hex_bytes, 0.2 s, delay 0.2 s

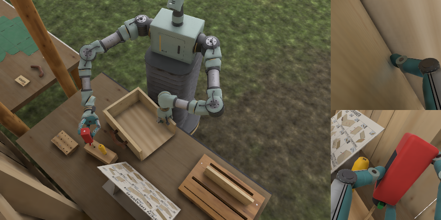R -378 1165 542, 24 -7 -97, -97 2 -24, 77, tips 0 -8 143, 57 42 149, -45 39 151. L 18 1333 732, -1 100 -1, -73 -1 -68, 8, tips 0 15 145, 5 -9 141, -4 -9 141. Base. Camera 2141, 2 86 52, 100 -2 0

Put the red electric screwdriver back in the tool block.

7C280480280080080090F800800800800800800800800800800800800800800800AB8800800800800800800800800800800800800
